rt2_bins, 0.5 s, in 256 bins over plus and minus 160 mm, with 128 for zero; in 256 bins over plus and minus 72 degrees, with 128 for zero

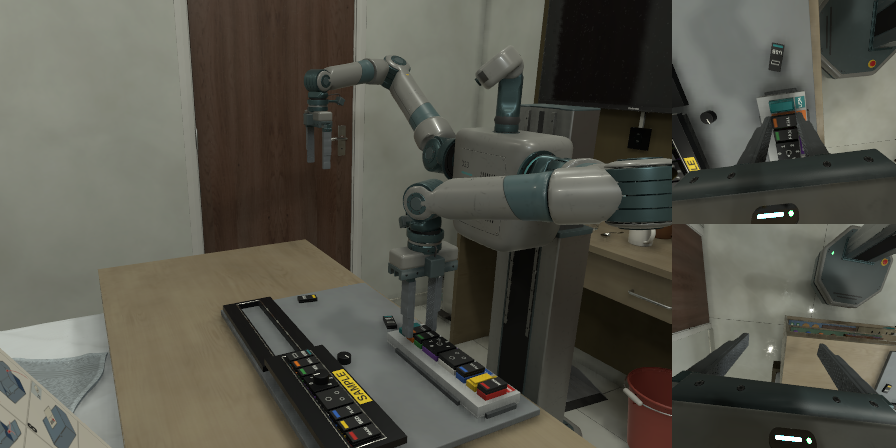R 383 -502 254, 0 0 -100, 0 100 0, 128. L 491 303 60, 0 0 -100, -100 -5 0, 44. Base. Camera 1018 1086 545, -39 -88 -28, -92 40 1

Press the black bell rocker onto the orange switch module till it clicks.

0 128 128 128 128 128 128 0 128 128 131 128 128 128 143 128 128 128
